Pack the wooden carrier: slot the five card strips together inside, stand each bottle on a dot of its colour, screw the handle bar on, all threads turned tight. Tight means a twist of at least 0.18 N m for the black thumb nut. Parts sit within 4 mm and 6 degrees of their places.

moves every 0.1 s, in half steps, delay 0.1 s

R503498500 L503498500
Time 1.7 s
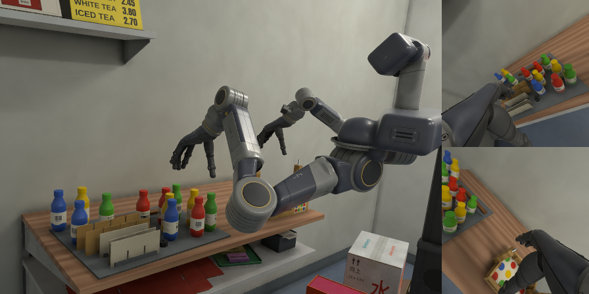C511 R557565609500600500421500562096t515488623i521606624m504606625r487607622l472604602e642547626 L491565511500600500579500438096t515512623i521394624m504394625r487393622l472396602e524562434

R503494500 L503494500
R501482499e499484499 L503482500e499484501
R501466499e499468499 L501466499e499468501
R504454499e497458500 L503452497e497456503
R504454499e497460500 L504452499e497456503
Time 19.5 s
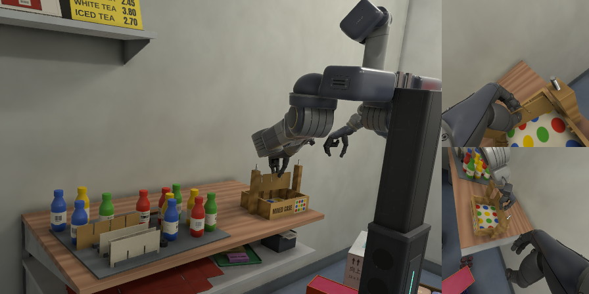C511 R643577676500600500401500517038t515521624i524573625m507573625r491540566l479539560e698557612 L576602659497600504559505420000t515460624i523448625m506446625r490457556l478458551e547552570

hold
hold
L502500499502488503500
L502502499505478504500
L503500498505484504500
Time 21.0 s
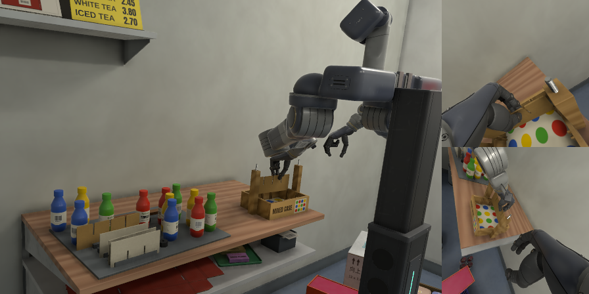C511 R643577676500600500401500517038t515521624i524573625m507573625r491540566l479539560e698557612 L577604659492600504567509427000t515460624i523448625m506446625r490457556l478458551e554551571

L498506497503504498500
L495506496504504495500
L495508496
L497504495
hold
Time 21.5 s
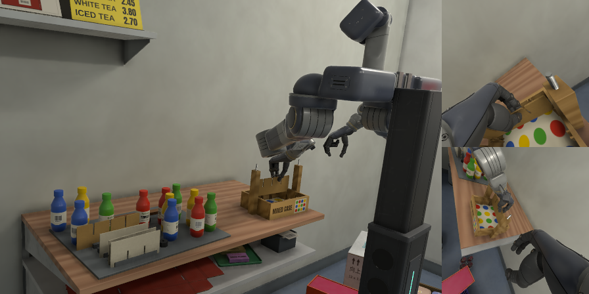C511 R643577676500600500401500517038t515521624i524573625m507573625r491540566l479539560e698558612 L576607659495600507566509425000t515460624i523448625m506446625r490457556l478458551e551552571

hold
hold
L499510496502498499500
L501524494503498501500
L501534494
L502538496
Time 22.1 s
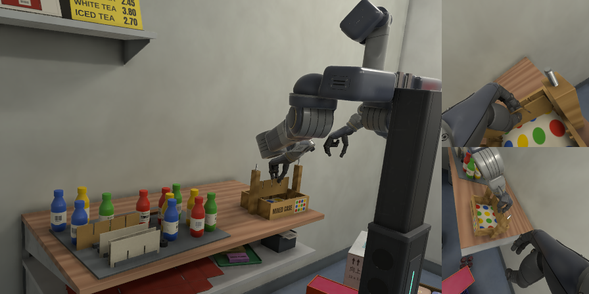C511 R643577676500600500401500517038t515521624i524573625m507573625r491540566l479539560e698558612 L576610659494600507567509426000t515460624i523448625m506446625r490457556l478458551e552554570

L501536497
L499534496
L499524496
L499514498
L499506498
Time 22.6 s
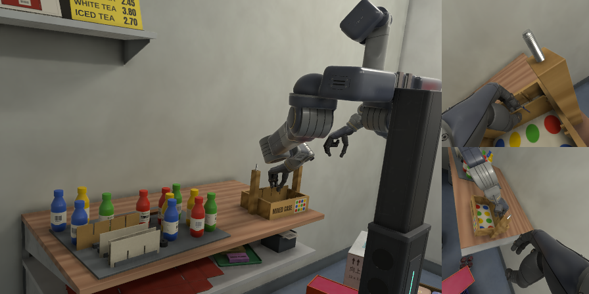C511 R643577676500600500401500517038t515521624i524573625m507573625r491540566l479539560e698558612 L576619659494600508567510426000t515460624i523448625m506446625r490457556l478458551e555556569

L499504496
hold
hold
Lt502490497i499507497m500504498
L499502496t501497499i500502499m500501499
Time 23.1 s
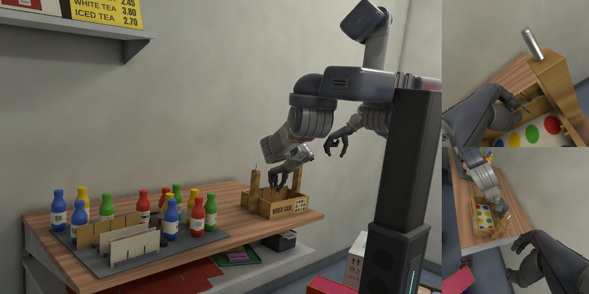C511 R643577676500600500401500517038t515521624i524573625m507573625r491540566l479539560e698558612 L576619659494600508567510426000t515460624i523448625m506446625r490457556l478458551e555556569

Lt500501500i500499500m500499500
L499500496t500502500i500498500m500498500
L499494496t500503500i500497500m500497500
L499484496t500504500i500496500m500496500
L497462495t500506500i500492500m500494500r500502504l501502503
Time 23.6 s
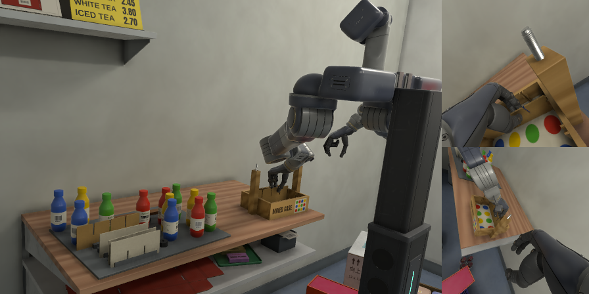C511 R643577676500600500401500517038t515521624i524573625m507573625r491540566l479539560e698558612 L576618659494600508567510426006t514464624i523444625m506443625r490457556l478458551e554556569

L488440493500498500500r500501504l500501503
L468424485r500502507l500501504e454478499
L447420475r500500504e433480489
L427430466499500498500m500499500r500499503e422490477
L414444461r500500502l501502503e421498468
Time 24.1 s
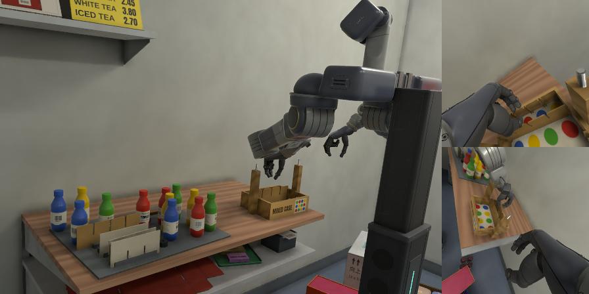C511 R643577676500600500401500517038t515521624i524573625m507573625r491540566l479539560e698557612 L566599655494600508567509427016t514469624i523438625m506438625r490459563l478459556e539553566

L408458455497500499500r500500502l501502503e421498461
L407466454497500499500l501501503
L408472451r500501501
L408478448499498498500r500501501
L407482446e440506439
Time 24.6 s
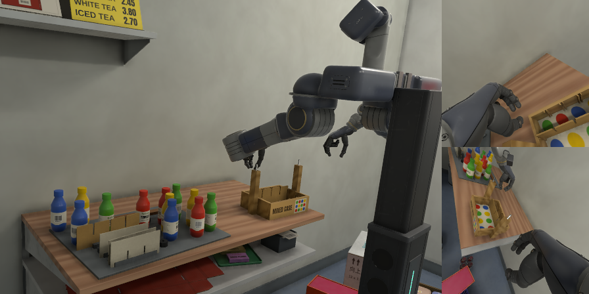C511 R643577676500600500401500517038t515521624i524573625m507573625r491540566l479539560e698557611 L540591642495600506568508427016t515469624i523438625m506437625r490460566l479461559e519554553

L406484445497498499500e444500437
L406488442e449502433
L408490441499500498500e455508429
L409492438499500498500e461508427
L410492437e469506427
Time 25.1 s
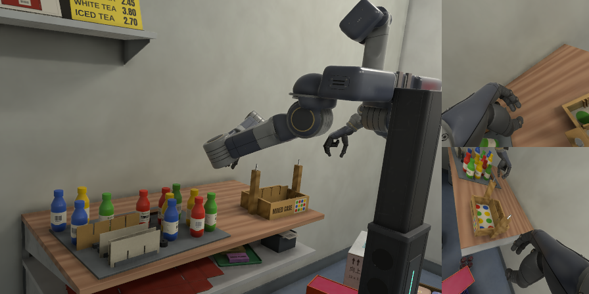C511 R643577676500600500401500517038t515521624i524573625m507573625r491540566l479539560e698558611 L515588627497600505568506427016t515469624i523438625m506437625r490460566l479461559e506556533

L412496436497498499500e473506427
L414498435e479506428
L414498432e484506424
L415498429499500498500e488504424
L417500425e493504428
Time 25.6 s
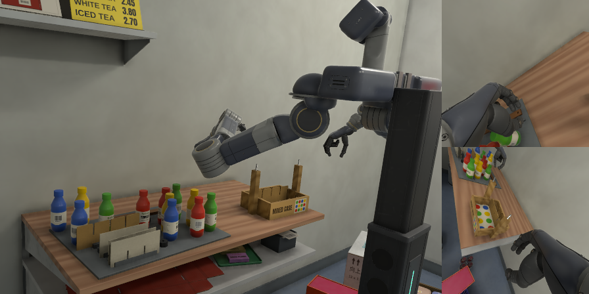C511 R643577676500600500401500517038t515521624i524573625m507573625r491540566l479539560e698557612 L491587609497600504569504428016t515469624i523438625m506437625r490460566l479461559e500558512

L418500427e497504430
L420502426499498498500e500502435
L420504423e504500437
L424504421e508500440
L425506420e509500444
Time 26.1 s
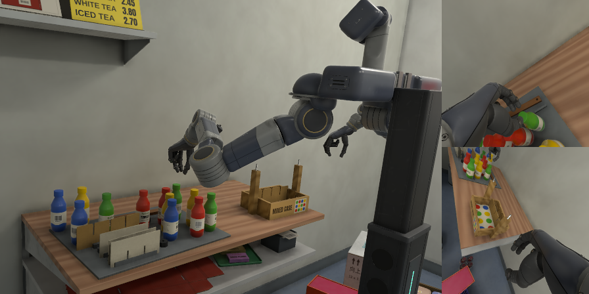C511 R643577676500600500401500517038t515521624i524573625m507573625r491540566l479539560e698557612 L470588589498600503569503428016t515469624i523438625m506437625r490460566l479461559e501558493

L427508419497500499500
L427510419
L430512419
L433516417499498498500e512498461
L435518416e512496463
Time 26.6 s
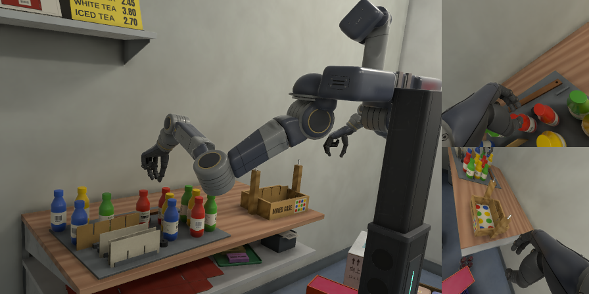C511 R643577676500600500401500517038t515521624i524573625m507573625r491540566l479539560e698557612 L450591567499600501570501428016t515469624i523438625m506437625r490460566l479461559e504559480

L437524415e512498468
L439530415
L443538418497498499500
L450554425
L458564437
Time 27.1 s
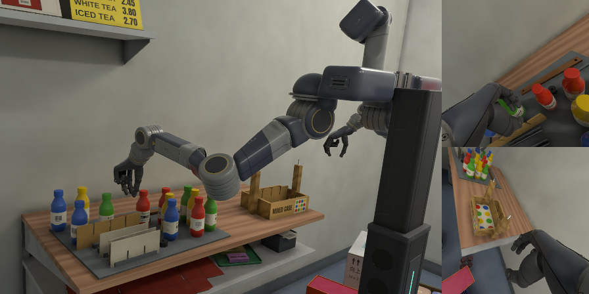C511 R643577676500600500401500517038t515521624i524573625m507573625r491540566l479539560e698557612 L434601545500600500570500429016t515469624i523438625m506437625r490460566l479461559e508560474

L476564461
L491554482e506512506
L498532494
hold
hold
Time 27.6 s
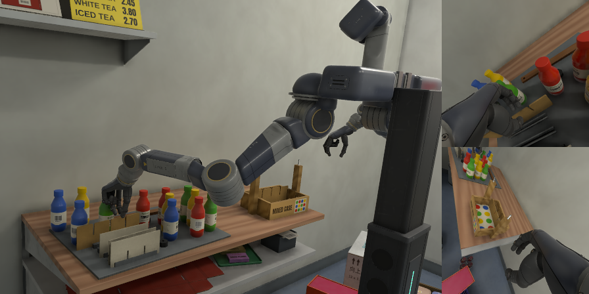C511 R643577676500600500401500517038t515521624i524573625m507573625r491540566l479539560e698557612 L430613540500600500570500429016t515469624i523438625m506437625r490460566l479461559e510563475

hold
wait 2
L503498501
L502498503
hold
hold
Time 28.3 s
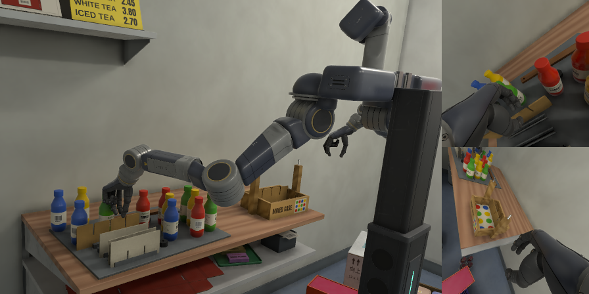C511 R643577676500600500401500517038t515521624i524573625m507573625r491540566l479539560e698557612 L430613540500600500570500429016t515469624i523438625m506437625r490460566l479461559e510563475

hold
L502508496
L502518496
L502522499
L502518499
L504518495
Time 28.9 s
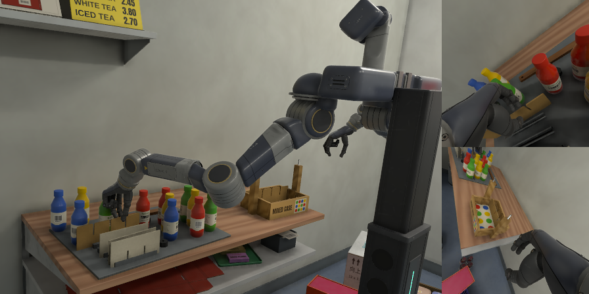C511 R643577676500600500401500517038t515521624i524573625m507573625r491540566l479539560e698557612 L430617540500600500570500429016t515469624i523438625m506437625r490460566l479461559e511565476

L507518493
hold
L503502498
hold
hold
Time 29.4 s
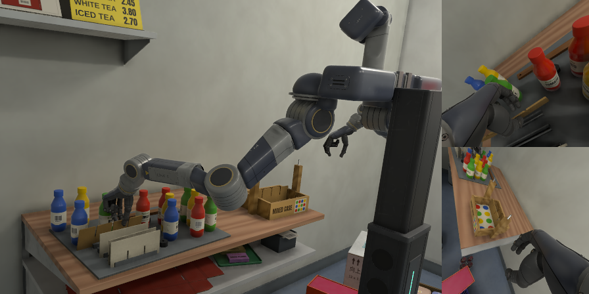C511 R643577676500600500401500517038t515521624i524573625m507573625r491540566l479539560e698557612 L431620539500600500570500429016t515469624i523438625m506437625r490460566l479461559e512566476

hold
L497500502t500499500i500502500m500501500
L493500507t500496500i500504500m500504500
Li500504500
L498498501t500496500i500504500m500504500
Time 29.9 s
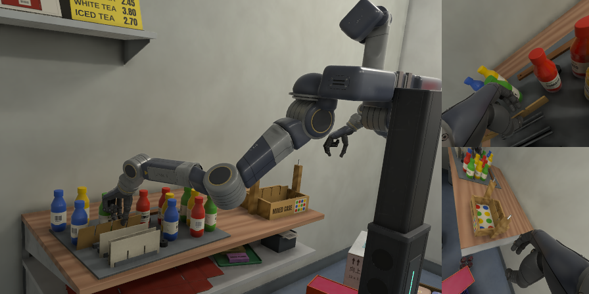C511 R643577676500600500401500517038t515521624i524573625m507573625r491540566l479539560e698557612 L430620541500600500570500429010t515466624i523441625m506441625r490460566l479461559e511566477

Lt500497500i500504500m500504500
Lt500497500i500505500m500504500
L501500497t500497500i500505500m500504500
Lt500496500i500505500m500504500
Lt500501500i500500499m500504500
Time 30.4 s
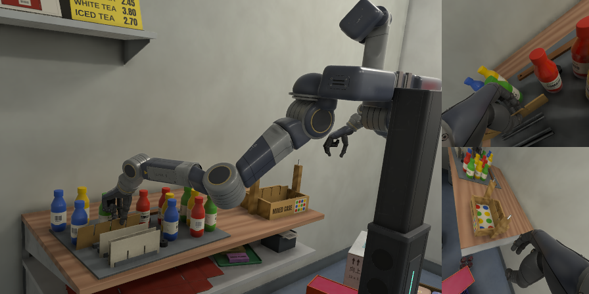C511 R643577676500600500401500517038t515521624i524573625m507573625r491540566l479539560e698557612 L430620541500600500571500429001t515463624i524447626m506446625r490460566l479461559e511566477

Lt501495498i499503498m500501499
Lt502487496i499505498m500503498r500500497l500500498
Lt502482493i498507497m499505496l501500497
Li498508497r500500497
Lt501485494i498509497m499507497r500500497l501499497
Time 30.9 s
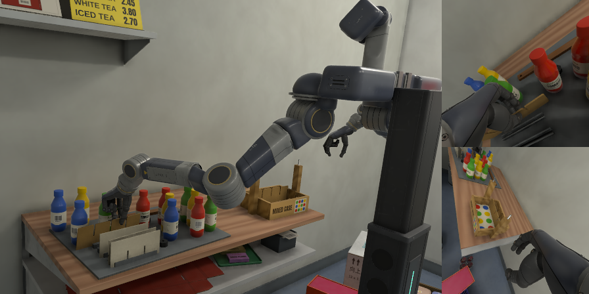C511 R643577676500600500401500517038t515521624i524573625m507573625r491540566l479539560e698557612 L430620541500600500571500429000t515460623i523447625m506447624r490460563l479461557e511566477

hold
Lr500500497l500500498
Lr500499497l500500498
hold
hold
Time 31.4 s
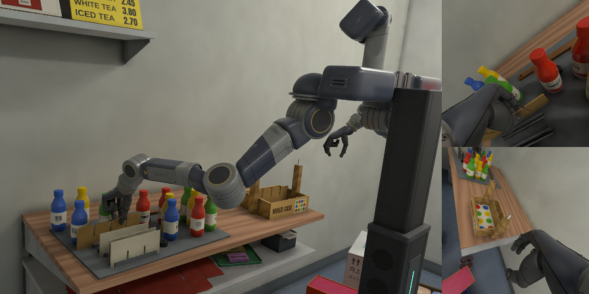C511 R643577676500600500401500517038t515521624i524573625m507573625r491540566l479539560e698557612 L430620541500600500571500429000t515461624i524448625m506448625r490459559l479460553e511566477

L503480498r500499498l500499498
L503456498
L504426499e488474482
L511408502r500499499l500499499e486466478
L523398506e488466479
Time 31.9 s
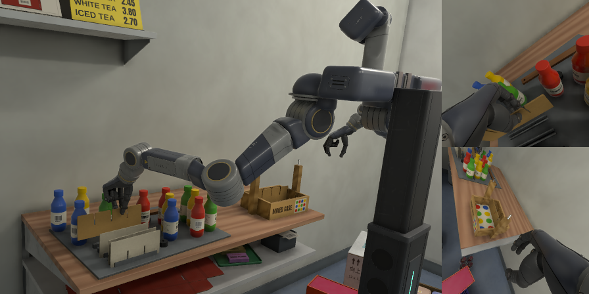C511 R643577676500600500401500517038t515521624i524573625m507573625r491540566l479539560e698558612 L431606541500600500570500429000t515461624i524448625m506447625r490458557l478459551e509561473

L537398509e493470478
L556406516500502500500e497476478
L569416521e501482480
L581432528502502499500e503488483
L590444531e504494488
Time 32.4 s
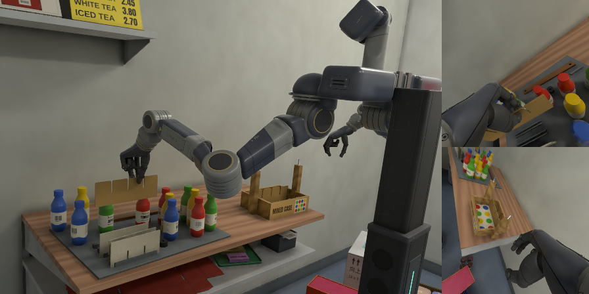C511 R643577676500600500401500517038t515521624i524573625m507573625r491540566l479539560e698557612 L447582546499600500570501428000t515461624i524448625m506447625r490457556l478459551e509555467

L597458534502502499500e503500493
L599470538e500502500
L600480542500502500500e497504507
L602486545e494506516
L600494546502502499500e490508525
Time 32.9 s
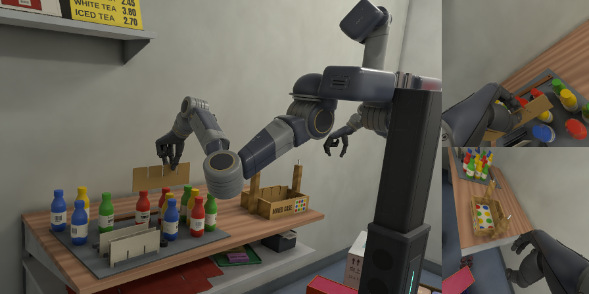C511 R643577676500600500401500517038t515521624i524573625m507573625r491540566l479539560e698557612 L471575556499600501569502428000t515461624i524448625m506447625r490457556l478459551e509556467

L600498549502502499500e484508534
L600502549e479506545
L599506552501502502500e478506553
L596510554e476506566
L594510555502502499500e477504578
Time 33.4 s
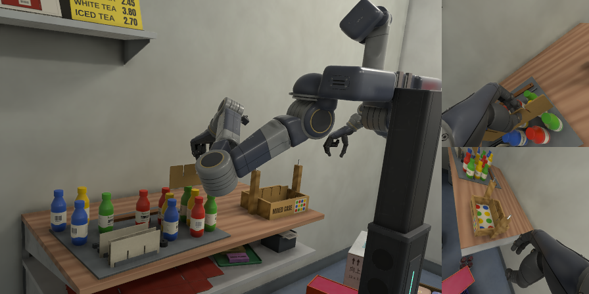C511 R643577676500600500401500517038t515521624i524573625m507573625r491540566l479539560e698557612 L498575570498600502568503427000t515461624i524448625m506447625r490457556l478459551e505558477

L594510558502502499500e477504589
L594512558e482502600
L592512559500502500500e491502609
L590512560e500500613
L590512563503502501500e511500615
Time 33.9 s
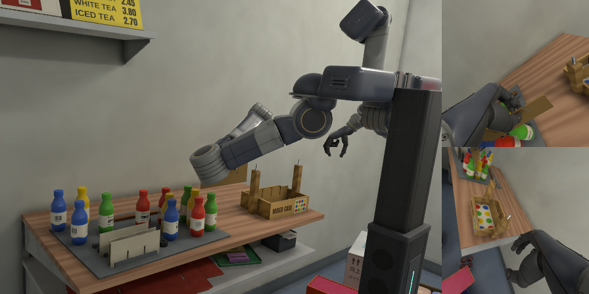C511 R643577676500600500401500517038t515521624i524573625m507573625r491540566l479539560e698557612 L525579588498600502567503426000t515461624i524448625m506447625r490457556l478459551e500558509

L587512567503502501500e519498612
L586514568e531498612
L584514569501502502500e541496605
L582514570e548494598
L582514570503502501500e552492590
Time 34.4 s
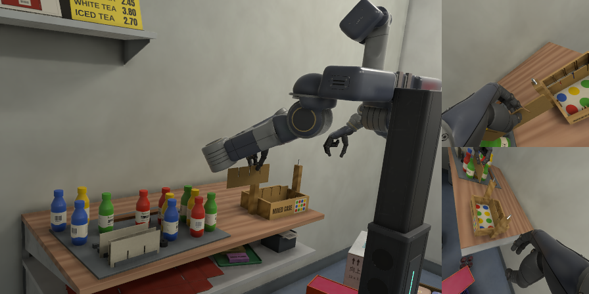C511 R643577676500600500401500517038t515521624i524573625m507573625r491540566l479539560e698557612 L548583608497600503566505425000t515461624i524448625m506447625r490457556l478459551e510557539

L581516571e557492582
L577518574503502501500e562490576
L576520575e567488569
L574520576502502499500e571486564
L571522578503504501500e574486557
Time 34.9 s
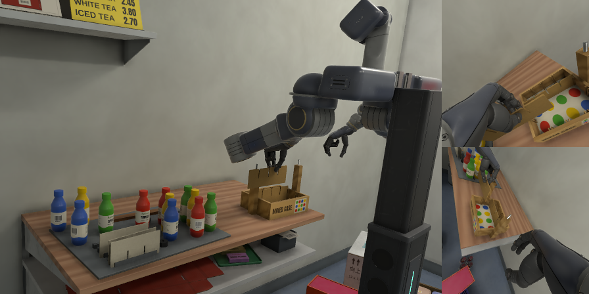C511 R643577676500600500401500517038t515521624i524573625m507573625r491540566l479539560e698557612 L570588629496600504565506424000t515461624i524448625m506447625r490457556l478459551e528554559

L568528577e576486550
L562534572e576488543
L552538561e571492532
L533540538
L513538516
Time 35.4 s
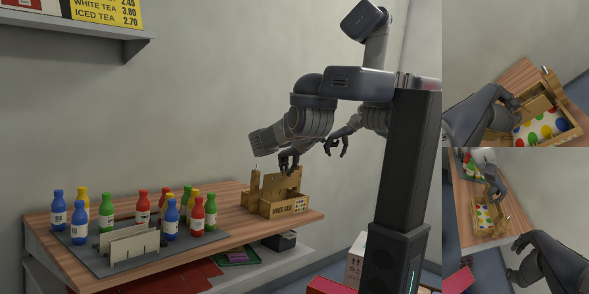C511 R643577676500600500401500517038t515521624i524573625m507573625r491540566l479539560e698557611 L585598647496600505564506423000t515461624i524448625m506447625r490457556l478459551e546552569

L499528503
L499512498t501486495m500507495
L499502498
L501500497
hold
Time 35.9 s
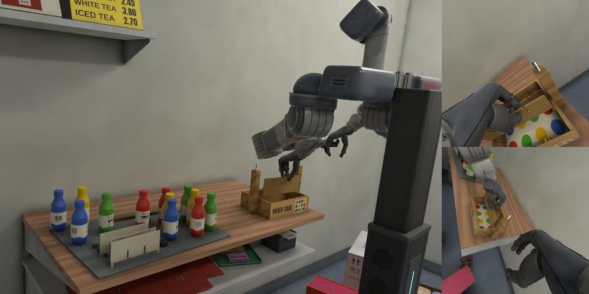C511 R643577676500600500401500517038t515521624i524573625m507573625r491540566l479539560e698557611 L585602648496600505564507423000t515461624i524448625m506447624r490457556l478459551e548553569

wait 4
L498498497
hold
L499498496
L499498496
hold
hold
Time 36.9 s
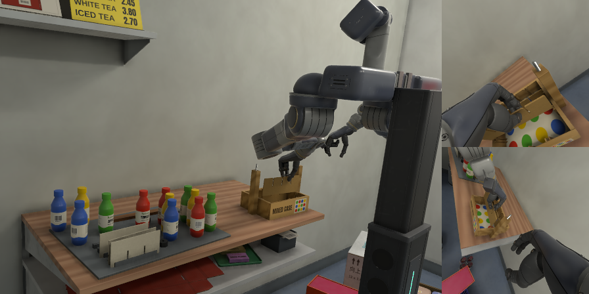C511 R643577676500600500401500517038t515521624i524573625m507573625r491540566l479539560e698557611 L585602648496600505564507423000t515461624i524448625m506447624r490457556l478459551e547553569

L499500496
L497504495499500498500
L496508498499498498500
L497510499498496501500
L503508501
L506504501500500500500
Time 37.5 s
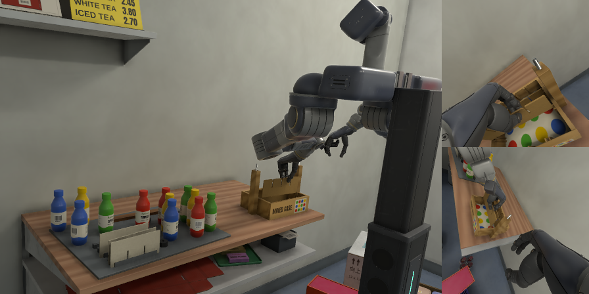C511 R643577676500600500401500517038t515521624i524573625m507573625r491540566l479539560e698557611 L584604648496600504565506424000t515461624i524448625m506447624r490457556l478459551e548554569

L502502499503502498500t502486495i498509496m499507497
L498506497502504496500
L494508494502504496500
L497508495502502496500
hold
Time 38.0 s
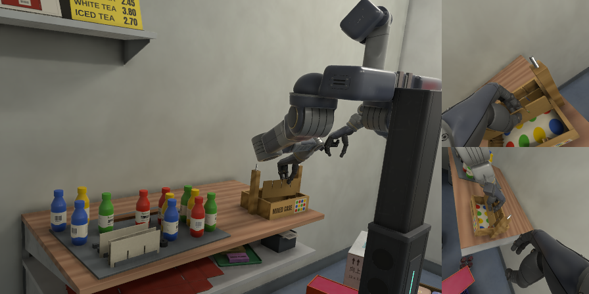C511 R643577676500600500401500517038t515521624i524573625m507573625r491540566l479539560e698557611 L585606648499600506563505423000t515461624i524449625m506447624r490457556l478459551e547556567

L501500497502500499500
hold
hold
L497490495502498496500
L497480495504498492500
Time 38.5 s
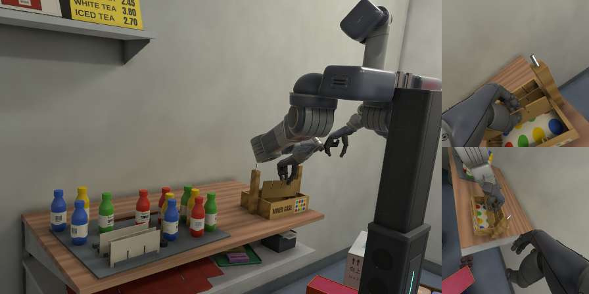C511 R643577676500600500401500517038t515521624i524573625m507573625r491540566l479539560e698557611 L585606648499600506563505423000t515461624i524449625m506447624r490457556l478459551e546556567

L498476494506498491500
L498480494506498491500
L499488496
hold
hold
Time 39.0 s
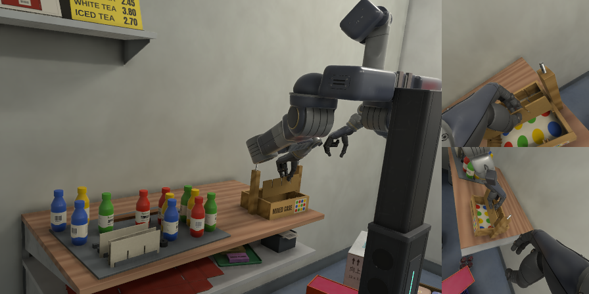C511 R643577676500600500401500517038t515521624i524573625m507573625r491540566l479539560e698557611 L584602648505599510565504424000t515461624i524449625m506447624r490457556l478459551e543556566

hold
hold
L499500496498500504500
L501504494496498508500
L501508497496498508500
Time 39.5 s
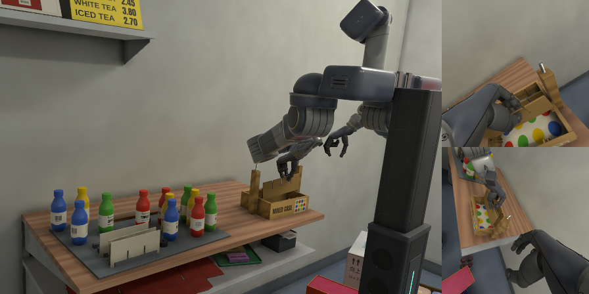C511 R643577676500600500401500517038t515521624i524573625m507573625r491540566l479539560e698557611 L585603648503600509565505424000t515461624i524449625m506447625r490457556l478459551e544556567

L500510500498498504500e510492508
L500508500
L502504499
L499504498502502499500
L498506497502504496500
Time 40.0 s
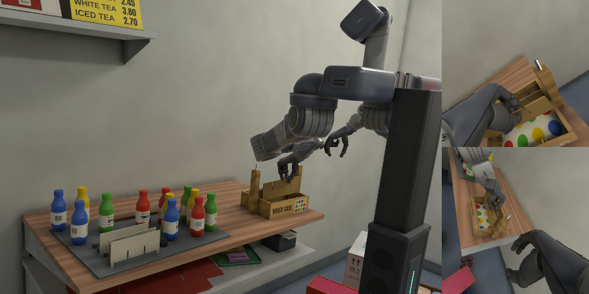C511 R643577676500600500401500517038t515521624i524573625m507573625r491540566l479539560e698557612 L585605648501600507566505425000t515461624i524449625m506447625r490457556l478459551e546555568

L497508495504504495500
L498506497
L499504496
L501502497
hold
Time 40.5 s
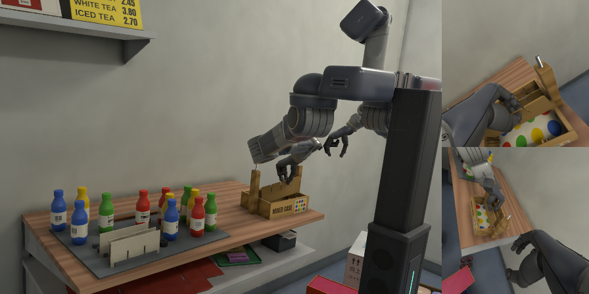C511 R643577676500600500401500517038t515521624i524573625m507573625r491540566l479539560e698557612 L584606648504600509564505424000t514461624i524449625m506447625r490457556l478459551e544557566

hold
L502494499498500501500
L502486499495498503500
L501484502493498504500
L499484503496500505500
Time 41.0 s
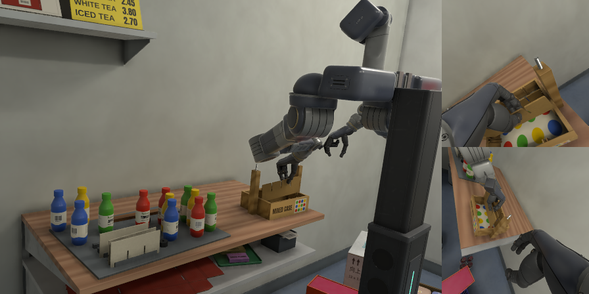C511 R643577676500600500401500517038t515521624i524573625m507573625r491540566l479539560e698557612 L585604649502600506565504424000t515461624i524449625m506447625r490457556l478459551e546555568

L499490498498500504500
hold
hold
hold
hold
L503492493501494504500
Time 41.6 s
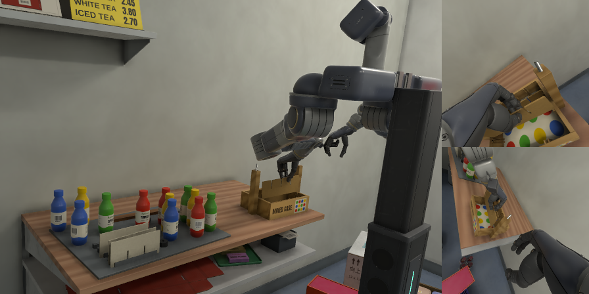C511 R643577676500600500401500517038t515521624i524573625m507573625r491540566l479539560e698557612 L584603649500600505565504424000t515461624i524449625m506447625r490457556l478459551e547554568

L504486492498490508500
L504488492498494508500
hold
hold
hold
